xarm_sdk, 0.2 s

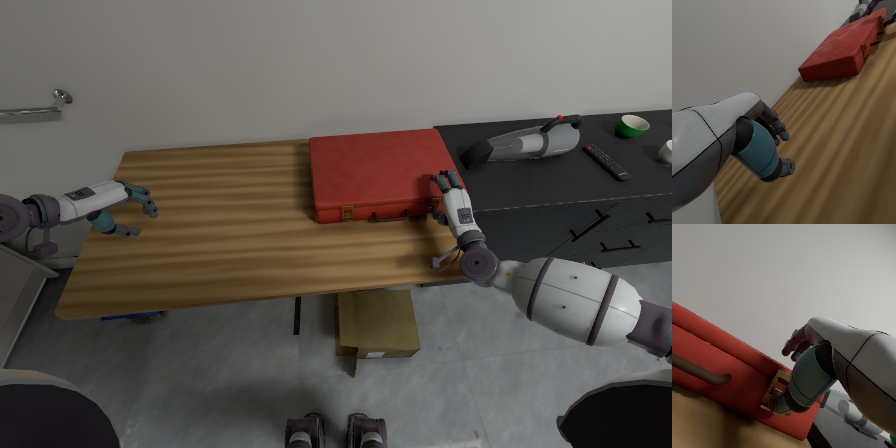R 640 -291 88, 82 10 -57, 56 6 82, 78, tips 21 10 153, 30 108 155, 6 109 155. L 505 480 153, 17 -10 -98, -86 47 -20, 35, tips 21 -30 153, 30 -85 155, 6 -86 154. Base. Head 0 56. Camera 110 0 728, 56 0 -83, 0 -100 0
right.set_servo_cartesian([640.4, -291.4, 88.1, 124.6, -0.2, 96.5])
right.set_gripper_position(559)
right.move_thumb(20.9, 9.8, 153.1)
right.move_index(30.1, 108.4, 154.6)
right.move_middle(5.6, 108.6, 154.5)
left.set_servo_cartesian([505.2, 480.3, 153.0, -168.4, -0.4, -118.8])
left.set_gripper_position(249)
left.move_thumb(21.1, -30.4, 153.1)
left.move_index(29.9, -85.4, 154.7)
left.move_middle(5.7, -85.9, 154.5)
base.move(0.0, 0.0, 0.0)
head.move(0.1, 56.1)

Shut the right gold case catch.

right.set_servo_cartesian([642.1, -291.3, 86.2, 124.0, -0.2, 96.5])
right.set_gripper_position(602)
right.move_thumb(21.4, 2.8, 153.1)
right.move_index(30.1, 109.0, 154.6)
right.move_middle(5.6, 108.8, 154.6)
left.set_servo_cartesian([506.0, 480.1, 153.0, -168.5, -0.4, -118.8])
left.set_gripper_position(251)
left.move_thumb(21.2, -30.4, 153.1)
left.move_index(29.9, -86.5, 154.7)
base.move(0.0, 0.1, 0.0)
